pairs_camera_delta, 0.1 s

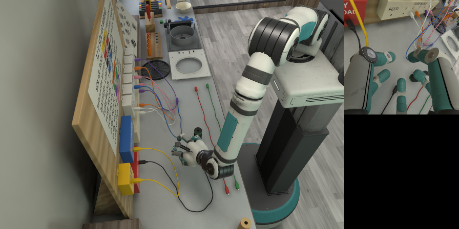R 43 130 1031, -44 -16 88, 89 -17 42, 46, tips 0 -31 147, 29 -9 146, 18 25 146, -18 25 146, -29 -9 147. Base. Camera 1059, -5 -65 -76

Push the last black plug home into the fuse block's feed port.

position x=+12 y=+13 z=+19 rotation rx=-0.8 ry=+6.0 rz=+6.1 grip=+1 thumb thumb_x=+0 thumb_y=-1 thumb_z=+0 index index_x=+0 index_y=+0 index_z=+0 middle middle_x=+1 middle_y=+1 middle_z=+0 ring ring_x=+0 ring_y=+0 ring_z=+0 little little_x=+0 little_y=+0 little_z=+0 | base forward=+0 left=+0 turn_left=+0.0
